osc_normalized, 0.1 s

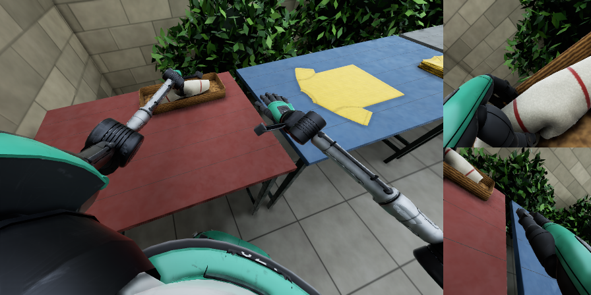R 558 33 89, 32 16 -93, 83 43 36, 29, tips 56 104 74, 27 143 97, 4 154 102, -18 145 97, -39 122 86. L 699 501 48, 28 23 -93, -73 -58 -36, 53, tips 19 -10 125, 20 -78 126, 4 -77 125, -13 -75 122, -28 -71 109. Base. Camera 114 29 513, 53 24 -81, 36 -93 -4

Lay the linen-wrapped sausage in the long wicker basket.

[0.000, 0.000, 0.000, 0.000, 0.000, 0.000, 0.39, 0.000, 0.000, 0.000, 0.000, 0.000, 0.000, 0.000, 0.000, 0.000, 0.000, 0.000, 0.000, 0.000, 0.000, 0.000, -0.019, -0.016, -0.035, -0.013, 0.018, 0.001, 0.21, 0.000, 0.000, 0.000, 0.000, 0.000, 0.000, 0.000, 0.000, 0.000, 0.000, 0.000, 0.000, 0.000, 0.000, 0.000, 0.000, 0.000, 0.000]
